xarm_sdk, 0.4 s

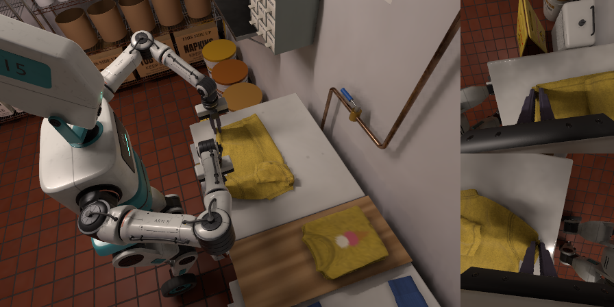R 384 -117 3, 1 0 -100, -100 8 -1, 11. L 474 164 2, 0 0 -100, 100 -8 0, 10. Base. Camera 333 -638 947, 13 57 -82, 92 -37 -11
right.set_servo_cartesian([383.6, -116.9, 2.5, -179.6, 0.1, -94.5])
right.set_gripper_position(75)
left.set_servo_cartesian([473.5, 164.3, 1.6, 179.8, -0.3, 85.5])
left.set_gripper_position(70)
base.move(0.0, 0.0, 0.0)

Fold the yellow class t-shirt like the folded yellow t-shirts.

right.set_servo_cartesian([386.4, -117.8, -0.5, -180.0, -0.2, -94.4])
right.set_gripper_position(30)
left.set_servo_cartesian([476.9, 164.8, -0.5, 179.8, 0.0, 85.5])
left.set_gripper_position(34)
base.move(-0.1, 0.0, 0.0)
